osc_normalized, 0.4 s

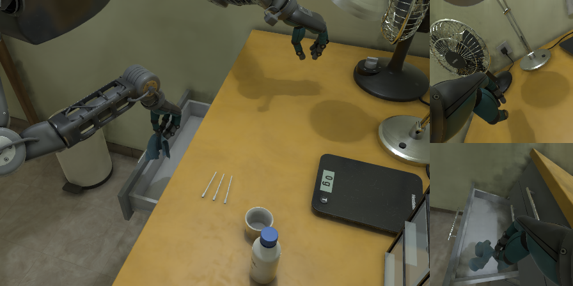R 333 -33 782, -10 -24 -97, 31 92 -26, 0, tips 14 37 124, 22 49 125, 4 50 125, -12 47 122. L 671 185 1027, 9 13 -99, -86 -50 -14, 15, tips 15 -32 124, 21 -62 125, 4 -62 125, -12 -62 122. Base. Camera 865 -679 1561, -34 62 -71, 88 48 0

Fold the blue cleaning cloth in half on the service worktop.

[-0.050, -0.003, -0.496, -0.086, 0.024, -0.041, 1.00, 0.000, 0.000, 0.000, 0.000, 0.000, 0.000, 0.000, 0.000, 0.000, 0.000, 0.000, 0.000, 0.000, 0.000, 0.000, 0.000, 0.000, 0.000, 0.68, 0.000, 0.000, 0.000, 0.000, 0.000, 0.000, 0.000, 0.000, 0.000, 0.000, 0.000, 0.000, 0.000, 0.000, 0.000]
